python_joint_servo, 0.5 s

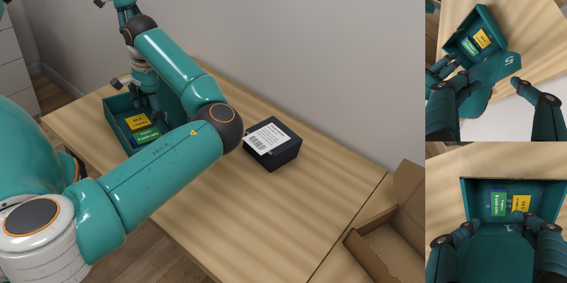R joints 111 21 -66 88 87 -95 4, 430 116 128, 4 5 -100, 6 100 5, 54, tips 0 -36 145, 12 35 146, -12 35 146. L joints 84 83 -37 97 -70 91 84, 513 281 230, 10 -38 -92, 70 68 -20, 50, tips 0 34 145, 12 -34 146, -12 -33 146. Torso joints 417. Base. Camera 68 -528 768, 48 51 -71, 78 -62 8
right.servo_j([1.936, 0.361, -1.155, 1.538, 1.512, -1.661, 0.071])
right.gripper.move(0.054)
right.move_thumb(0.000, -0.036, 0.145)
right.move_index(0.012, 0.035, 0.146)
right.move_middle(-0.012, 0.035, 0.146)
left.servo_j([1.461, 1.457, -0.654, 1.693, -1.213, 1.580, 1.473])
left.gripper.move(0.050)
left.move_thumb(0.000, 0.034, 0.145)
left.move_index(0.012, -0.034, 0.146)
left.move_middle(-0.012, -0.033, 0.146)
torso.move(0.417)
base.move(0.000, 0.000, 0.000)

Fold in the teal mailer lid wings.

right.servo_j([1.917, 0.631, -1.010, 1.872, 1.509, -1.619, -0.202])
right.gripper.move(0.055)
right.move_thumb(0.000, -0.037, 0.145)
right.move_index(0.012, 0.035, 0.147)
left.gripper.move(0.052)
left.move_thumb(0.000, 0.035, 0.145)
left.move_middle(-0.012, -0.034, 0.146)
